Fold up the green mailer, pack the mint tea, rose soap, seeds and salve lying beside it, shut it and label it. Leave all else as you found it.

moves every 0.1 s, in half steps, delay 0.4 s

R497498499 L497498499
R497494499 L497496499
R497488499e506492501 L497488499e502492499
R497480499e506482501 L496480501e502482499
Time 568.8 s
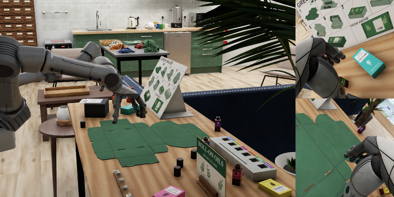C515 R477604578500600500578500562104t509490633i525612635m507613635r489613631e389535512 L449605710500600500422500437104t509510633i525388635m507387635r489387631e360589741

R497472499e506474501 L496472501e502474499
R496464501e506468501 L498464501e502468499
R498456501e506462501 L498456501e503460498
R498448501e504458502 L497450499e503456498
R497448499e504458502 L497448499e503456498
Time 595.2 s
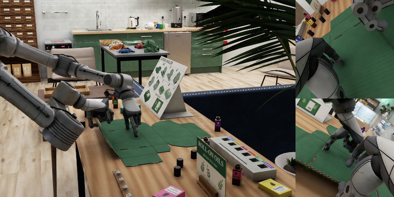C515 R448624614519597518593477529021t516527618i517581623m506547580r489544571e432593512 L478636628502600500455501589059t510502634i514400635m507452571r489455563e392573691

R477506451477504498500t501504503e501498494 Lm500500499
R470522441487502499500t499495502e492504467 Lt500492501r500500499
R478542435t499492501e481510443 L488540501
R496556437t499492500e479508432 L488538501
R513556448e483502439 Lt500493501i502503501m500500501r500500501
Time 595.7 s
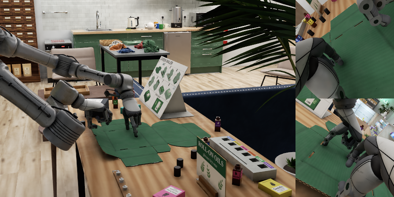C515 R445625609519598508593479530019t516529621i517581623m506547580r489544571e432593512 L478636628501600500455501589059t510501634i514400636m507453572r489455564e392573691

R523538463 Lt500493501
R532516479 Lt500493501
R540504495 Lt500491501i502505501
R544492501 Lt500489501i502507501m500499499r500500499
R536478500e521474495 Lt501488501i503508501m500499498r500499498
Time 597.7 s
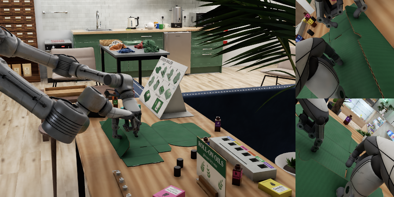C515 R478629593519598506593480530029t514519622i517581623m506547580r489544571e438579493 L478636628502600500455500589059t510501634i513399635m507452571r489454563e392572691

Rt502510500 Lt500496501m500500503r500501503
Li503502501m500500503r500501503
R495502496t502511500 Lt500497501i503501501m500500504r500501503
R468488481e495494479 Lr500501503
R445482462e489494459 Lm500501503
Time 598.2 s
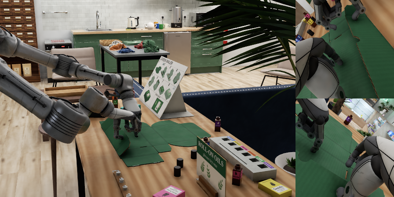C515 R478629593519598506593480530030t514518622i517581623m506547580r489544571e438579494 L478636628502600500455500589059t510501634i513399635m507452572r489455564e392573691

R440494446e478502445 Lt500496500r500500502
R453512433498500501500t500501500e471500435 Lt500493501i503505501r500499500
R482520423498500504500t500498500 Lt500492501i503506501m500500497r500499498
R510516428497498507500t499494500 Lt500493501i503504501r500500497
R534506453t499493500 Lt500494501i503503501
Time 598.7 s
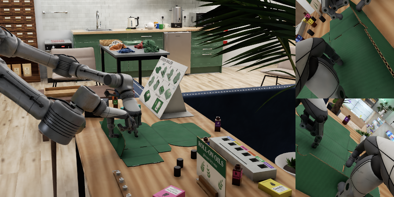C515 R469627585520598507593479530020t516528622i517581623m506547580r489544571e435579486 L478636628502600500455500589058t510501634i513399635m507453577r489456568e392573691

R548496485499500503500 Lt500495501i503502501
R552490513499502503500t500497500e524478518 Li503501501m500500501r500500501
R550486534t500499500
R540488548497500502500 Lt500494501i503503501
R526490557497500507500t500501500 Lt500490501i503507501m500499499r500500499
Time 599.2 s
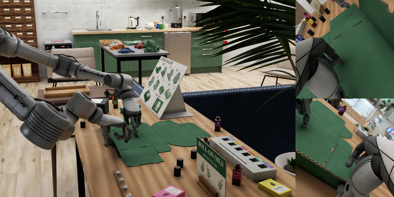C515 R472629571517598506594482531027t515521622i517581623m506547580r489544571e431574472 L478636628502600500455501589058t510501634i513400635m507453574r489456565e392573691

R512494562497500509500t500502500 Lt501488501i504509501m500500497r500499497
R497500560496500515500 Lt501488500m500500497
R481504554492500524500e530488562 Lt501489501i504507502m500500497r500499497
R469508547490500528500t501502500 Lt500491501i503505501m500499497
R464510536491500526500 Lt500493501i503504501m500499499
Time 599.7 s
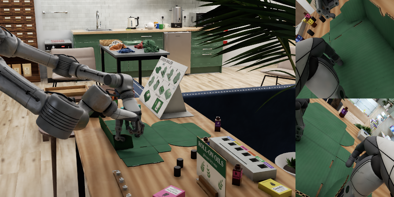C515 R481626583512599503594488530030t514518622i517581623m506547580r489544571e439572486 L478636628502600500455500589059t510501634i513400635m507453573r489455565e392573691

R463510525492500520500 Lt500495501i503503501m500500501r500500501
R466510518494500516500 Li503502501m500500503r500501503
R476506511496500512500 Lt500496501m500501504r500501504
R489504505 Li503501501m500500504
Rt500499500 Lt500497500m500500503r500501503
